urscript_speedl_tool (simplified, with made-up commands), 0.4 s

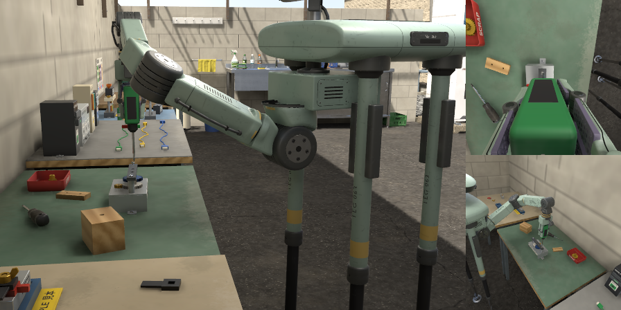R -289 193 1516, 0 100 0, 99 0 14, 41. Base. Camera 444, 0 21 98, 100 0 0

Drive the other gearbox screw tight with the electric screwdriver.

speedl(in_tool([-0.001, -0.007, 0.002, 0.00, 0.00, 0.00]), a=5)
rq_move(187)
set_base([0.000, 0.000, 0.000])
